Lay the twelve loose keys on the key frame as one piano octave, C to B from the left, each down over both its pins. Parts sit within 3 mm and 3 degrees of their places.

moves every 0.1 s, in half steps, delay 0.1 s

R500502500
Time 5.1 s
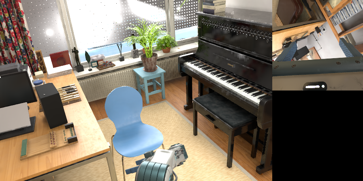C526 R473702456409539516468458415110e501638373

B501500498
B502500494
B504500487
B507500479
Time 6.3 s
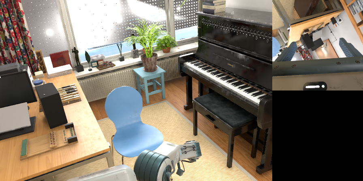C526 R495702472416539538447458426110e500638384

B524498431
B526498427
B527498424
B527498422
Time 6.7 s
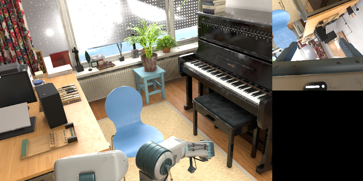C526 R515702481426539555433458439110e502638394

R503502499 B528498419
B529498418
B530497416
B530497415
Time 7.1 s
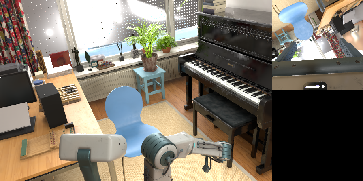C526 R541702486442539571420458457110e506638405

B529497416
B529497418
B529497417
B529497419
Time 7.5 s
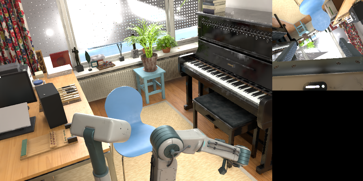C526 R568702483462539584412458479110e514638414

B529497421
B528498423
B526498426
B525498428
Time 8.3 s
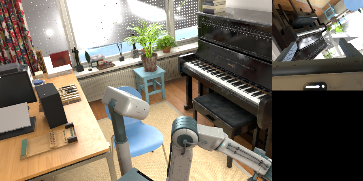C526 R611702464502539592412458520110e532638426

B517498451
B515498456
B513498462
B512499467
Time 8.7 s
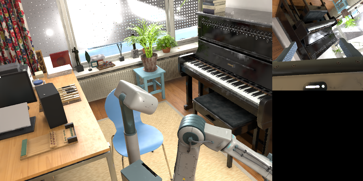C526 R622702454516539591415458533110e539638428

B510499473
B507499479
B504499485
R497502501 B502499491
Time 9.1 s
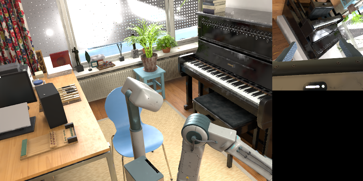C526 R627702449522539590418458538110e543638428

B502499496
B508499498
B517499499
R504504501 B526499502
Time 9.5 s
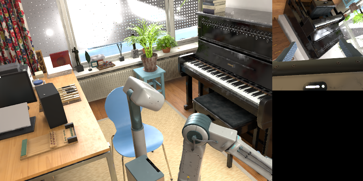C526 R630702448524539589419458540110e544638429

B534499507
B542500509
B550500510
B556501509
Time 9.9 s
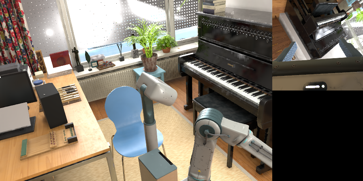C526 R644702455525539589419458541110e557638435

B560501508
B564501508
B568502506
B570502506
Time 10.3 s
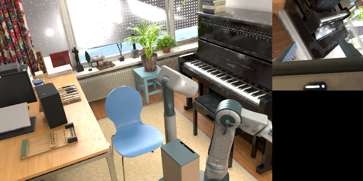C526 R667702469524539589419458540110e579638448

B570502504
B569502502
B567502501
B564502499
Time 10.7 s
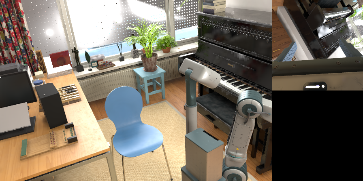C526 R693702485523539589418458540110e606638463

B561501498
B556501497
B549501497
B542501498
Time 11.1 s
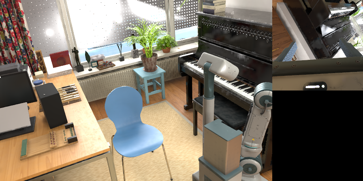C526 R713703497523539589418458539110e629638477

B534501497
B526501497
B517501497
B508501498
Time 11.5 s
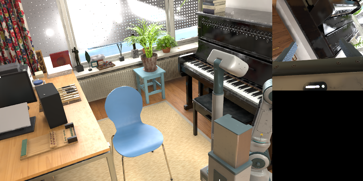C526 R727702505523539589418458540110e642638485

B503501502
B503501509
B506501518
B510501526
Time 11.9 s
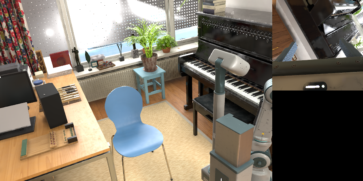C526 R729702506523539589418458539110e644638486

B514501532
B517501537
R501502503 B519502542
R499502502 B521502548
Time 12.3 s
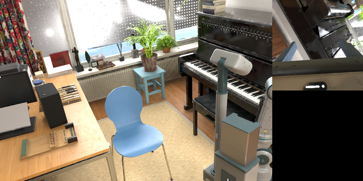C526 R731702522513539591414458530110e649638491

B524502552
B527502557
B529502563
B530503568
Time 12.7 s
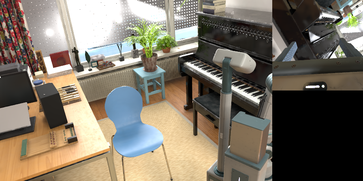C526 R731702546497539592410458514110e655638501

R499502502 B532503572
B534503574
B535503576
B535503579
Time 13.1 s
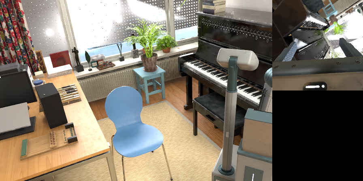C526 R727702574479539590409458497110e661638517

B535503581
B536503581
B536503581
B536503580
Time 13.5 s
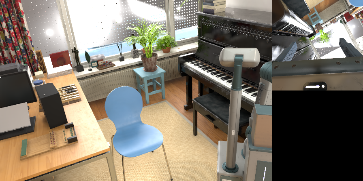C526 R711702611454539580414458471110e664638535

B535503579
B534503577
B532503574
B531503570
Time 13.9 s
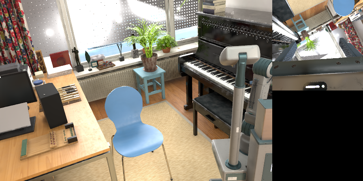C526 R689702638436539566424458451110e662638553

B530503566
B528503560
B525502554
R501502498 B523502548
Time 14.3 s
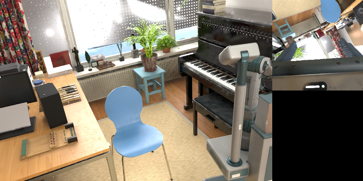C526 R668702654425539553434458437110e657638568

B521502543
B518502538
B515501530
R503502499 B512501525
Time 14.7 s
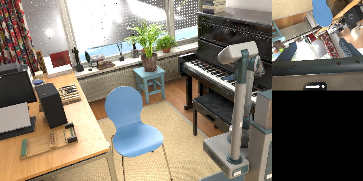C526 R648702665417539540445458428110e652638577

B509501519
B505501513
B502501506
hold
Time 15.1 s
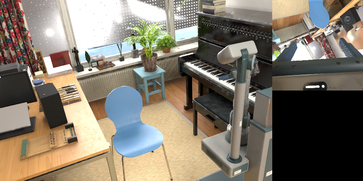C526 R642703668415539536449458425110e649638581

hold
B500500500
R500496500e499492497
R500486500e499482497
R500476500e499472497
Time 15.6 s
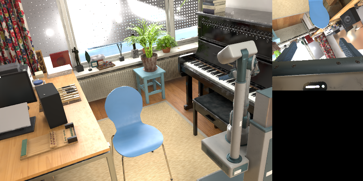C526 R642702668415539536449458425110e649638582

R500468500e499464497
R500458500e498458495
R500450500e497456492
R500450500e497456492
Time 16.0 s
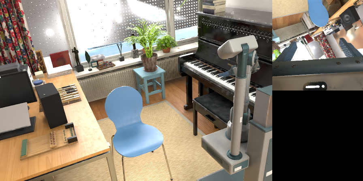C526 R642694668415539536449458425110e649630581

R500456500e498458495
R500462500e499458497
R500462500e499458497
R500460500e499458497
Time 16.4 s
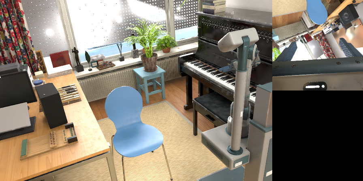C526 R642684668415539536449458425110e649621581

R500458500e497458497
R500462500e499458497
R500462500e499458497
R498460499e499458497
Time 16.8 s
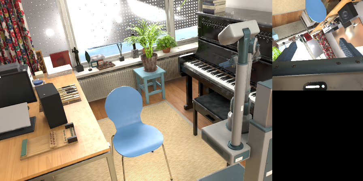C526 R642675668415539536449458425110e649612581

R500462500e499458497
R500462500e499458497
R500462500e499458497
R500458500e498458495
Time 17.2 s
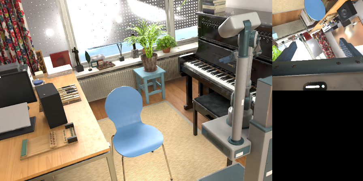C526 R642666668415539536449458425110e649603581

R500460500e499458497
R500462500e499458497
R502462501e499458497
R500462500e499458497
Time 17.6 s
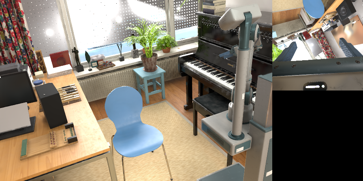C526 R642656668415539536449458425110e649594581

R500462500e499458497
R500466500e500458500
R500474500e501460503
R500486500e500474500
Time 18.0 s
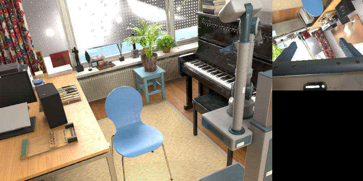C526 R642648668415539536449458425110e649584581

R500496500
hold
hold
hold
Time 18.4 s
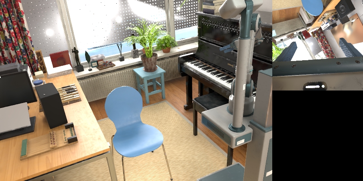C526 R642646668415539536449458425110e649581582

hold
B501500500
B503500500
B507500500
B511500500
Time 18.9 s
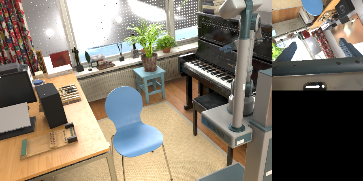C526 R641646669415539536449458425110e649581582

B515500499
B518500498
B522500497
B526500497
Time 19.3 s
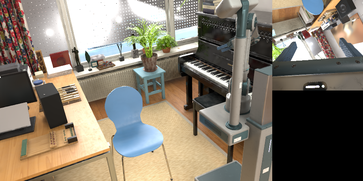C526 R638646675415539536449458425110e647581588

B529500497
B532500497
B536500497
B539499497
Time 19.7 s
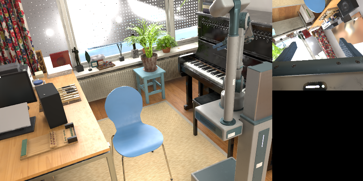C526 R634646687415539536449458425110e642581599

B542499498
B546499499
B549500501
B551500501
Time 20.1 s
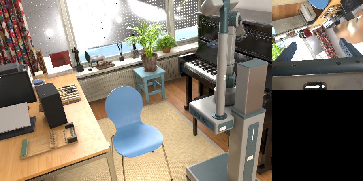C526 R627646705415539536449458425110e635581616

B554500500
B557499499
B559499499
B561500501
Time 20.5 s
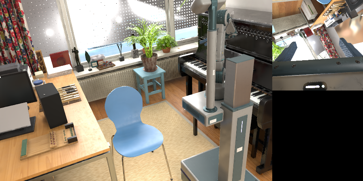C526 R619646727415539536448458425110e627581638

B563500502
B566500501
B568500500
B569500501
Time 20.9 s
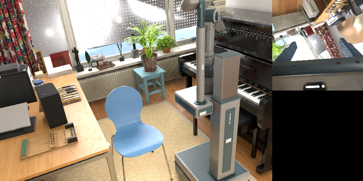C526 R608646753415539536449458425110e617581663

B570500501
B572500500
B573500500
B574500500
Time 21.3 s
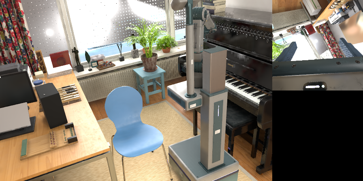C526 R598646778415539536449458425110e605581692

B575500500
B576500500
B576500500
B576500501
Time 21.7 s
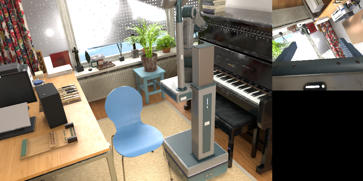C526 R585646812415539536449458425110e594581722

B577500501
B577500500
B576500500
B575500500
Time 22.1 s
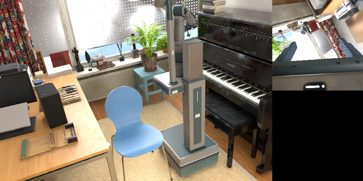C526 R572646844415539536449458425110e581581753

B575500500
B574500500
B573500500
B572500500
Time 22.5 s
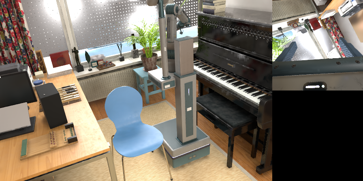C526 R560646874415539536449458425110e569581783

B571500500
B569500500
B568500501
B566500501
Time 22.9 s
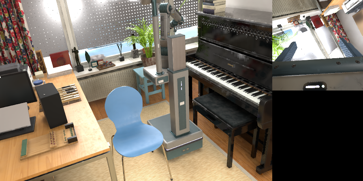C526 R549646902415539536449458425110e558581812

B563500500
B561500500
B559500500
B557500500
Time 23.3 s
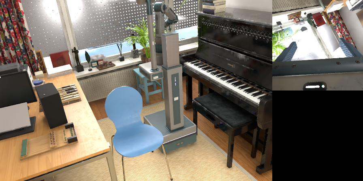C526 R539646927415539536449458425110e547581838

B554500500
B551500500
B548500500
B545500500
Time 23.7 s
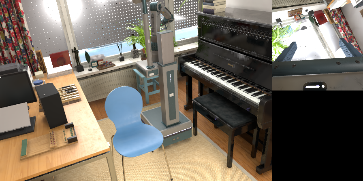C526 R530646949415539536449458425110e539581860

B542500500
B539500500
B536500500
B533500500
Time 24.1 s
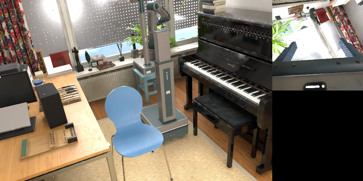C526 R524646964415539536449458425110e532581877

B529500500
B525500500
B522500500
B519500501
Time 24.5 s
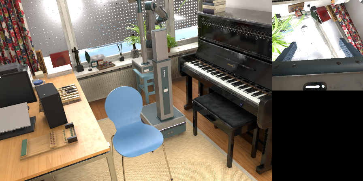C526 R519646977415539536449458425110e527581889

B515500501
B511500500
B507500500
hold
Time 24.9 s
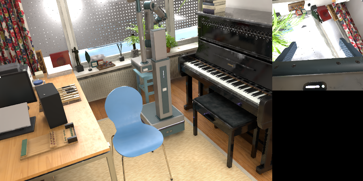C526 R517646983415539536449458425110e524581896

B501500502
B501500507
B502500513
B503500520
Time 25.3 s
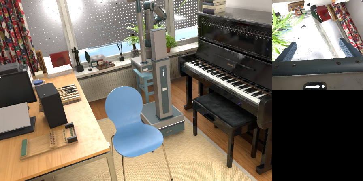C526 R515646983415539535450458424110e524581897

B504500526
B505500532
B507500537
B508500542
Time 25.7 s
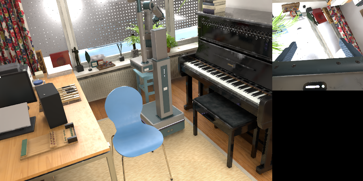C526 R506646984412539528456458421110e522581898

R497502501 B508500547
B509500552
B510501556
B510501561
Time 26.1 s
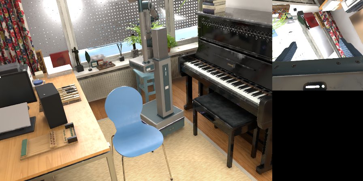C526 R488646983409539515468458415110e517581901

B511501565
B512501569
B513501573
B513501576
